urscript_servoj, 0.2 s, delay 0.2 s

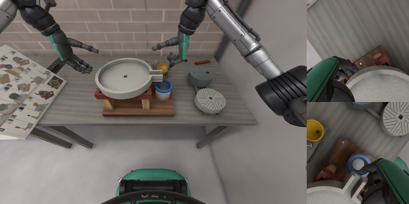R joints 85 26 -53 83 77 -103 143, 586 -43 267, 10 78 -62, 0 -62 -79, 71, tips 15 -13 123, 15 104 124, 6 44 75, -10 40 68, -22 39 60. L joints 84 54 -53 81 88 -102 119, 584 271 266, 10 -78 -61, 0 -62 79, 88, tips 15 5 125, 21 -98 126, 4 -98 125, -13 -99 122, -27 -98 106. Torso joints 195. Base. Head 0 42. Camera 162 0 513, 60 0 -80, 0 -100 0
servoj([1.4805, 0.4586, -0.9238, 1.4478, 1.3447, -1.7938, 2.5042]) # right
rq_move(66) # right
set_thumb([0.015, -0.013, 0.123]) # right
set_index([0.015, 0.104, 0.124]) # right
set_middle([0.006, 0.044, 0.075]) # right
set_ring([-0.010, 0.040, 0.068]) # right
set_little([-0.022, 0.039, 0.060]) # right
servoj([1.4742, 0.9372, -0.9188, 1.4108, 1.5393, -1.7748, 2.0698]) # left
rq_move(22) # left
set_thumb([0.015, 0.005, 0.125]) # left
set_index([0.021, -0.098, 0.126]) # left
set_middle([0.004, -0.098, 0.125]) # left
set_ring([-0.013, -0.099, 0.122]) # left
set_little([-0.027, -0.098, 0.106]) # left
set_torso([0.195])
set_base([0.000, 0.000, 0.0000])
set_head([-0.0008, 0.7342])

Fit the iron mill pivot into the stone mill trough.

servoj([1.5008, 0.4487, -0.9188, 1.4361, 1.3521, -1.8099, 2.5080]) # right
rq_move(77) # right
set_thumb([0.015, -0.007, 0.124]) # right
set_index([0.015, 0.103, 0.124]) # right
set_ring([-0.010, 0.040, 0.066]) # right
set_little([-0.022, 0.039, 0.059]) # right
servoj([1.4931, 0.9436, -0.9371, 1.4077, 1.5664, -1.7734, 2.0194]) # left
rq_move(23) # left
set_index([0.021, -0.098, 0.125]) # left
set_middle([0.003, -0.098, 0.125]) # left
set_little([-0.028, -0.099, 0.105]) # left
set_head([0.0020, 0.7342])
